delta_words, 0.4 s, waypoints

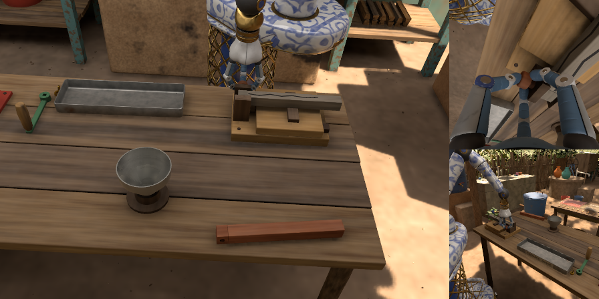R 84 694 950, 0 100 0, -3 0 -100, 20, tips 0 -13 142, 18 10 144, -18 10 144. Base. Camera 1543, 3 71 70, 100 -5 0

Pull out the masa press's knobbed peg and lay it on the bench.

R right 1 up 1 away 19 tipaway 0 open 12t500528479i458475459m543476458 B500500500
